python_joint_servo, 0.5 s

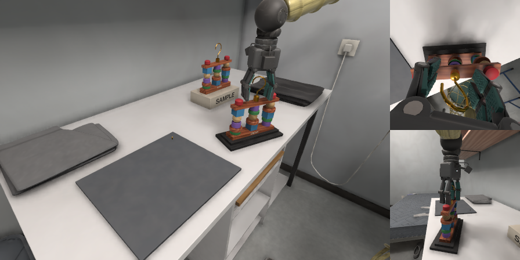R joints 123 58 54 124 -80 -74 115, 599 -265 949, 0 0 -100, -82 -57 0, 67. Torso joints 612. Camera 457 412 1204, 41 -75 -52, -87 -49 1
arm.servo_j([2.140, 1.015, 0.936, 2.173, -1.399, -1.298, 1.999])
arm.gripper.move(0.067)
torso.move(0.612)

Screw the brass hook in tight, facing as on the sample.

arm.servo_j([2.107, 1.026, 0.978, 2.172, -1.408, -1.324, 0.962])
torso.move(0.611)
